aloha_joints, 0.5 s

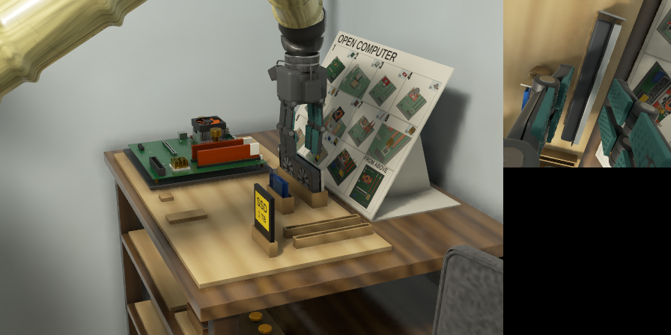R joints 131 31 31 89 -50 -62 -34, 828 -289 109, 0 0 -100, 89 -46 0, 38. Torso joints 588. Camera -215 -1077 544, 71 62 -35, 66 -76 -1
[2.278, 0.547, 0.536, 1.557, -0.880, -1.080, -0.585, 0.34, 0.588]

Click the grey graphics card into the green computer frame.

[2.227, 0.520, 0.547, 1.541, -0.888, -1.044, -0.567, 0.34, 0.588]
